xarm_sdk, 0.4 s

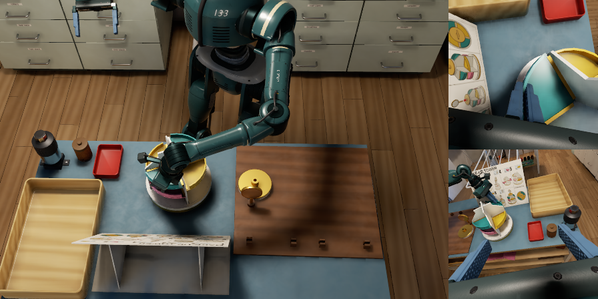R 358 -260 406, 66 51 -56, 60 -80 -2, 110. L 593 142 164, 8 -37 -92, -98 -18 -1, 4. Base. Camera 1139 787 1527, -46 -33 -82, -56 83 -2
right.set_servo_cartesian([358.0, -260.3, 406.4, -177.7, -56.0, 35.1])
right.set_gripper_position(850)
left.set_servo_cartesian([593.1, 142.5, 164.4, -179.4, -22.4, -80.1])
left.set_gripper_position(31)
base.move(0.0, 0.0, 0.0)

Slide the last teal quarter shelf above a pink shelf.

right.set_servo_cartesian([357.9, -260.4, 406.4, -177.8, -56.0, 35.1])
left.set_servo_cartesian([586.5, 141.3, 164.6, -179.5, -22.4, -80.1])
left.set_gripper_position(0)
